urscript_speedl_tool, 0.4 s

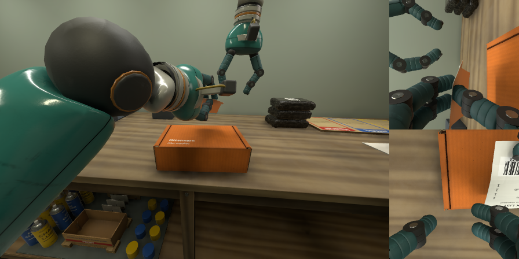R 122 34 388, -2 100 0, -100 -2 4, 37, tips 0 -27 145, 12 26 147, -12 27 147. L 35 55 319, 45 24 86, -2 97 -26, 0, tips 0 5 144, 12 -6 146, -12 -7 146. Base. Head -2 23. Camera 1056, 0 38 92, 100 0 0

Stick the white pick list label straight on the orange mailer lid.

speedl(in_tool([0.000, 0.000, 0.000, 0.00, 0.00, 0.00]), a=5) # right
rq_move(180) # right
set_thumb([0.000, 0.000, 0.000]) # right
set_index([0.000, 0.000, 0.000]) # right
set_middle([0.000, 0.000, 0.000]) # right
speedl(in_tool([0.010, 0.002, -0.007, 0.00, 0.00, 0.00]), a=5) # left
rq_move(255) # left
set_thumb([0.000, 0.000, 0.000]) # left
set_index([0.000, 0.000, 0.000]) # left
set_middle([0.000, 0.000, 0.000]) # left
set_base([0.000, 0.000, 0.000])
set_head([0.00, 0.00])
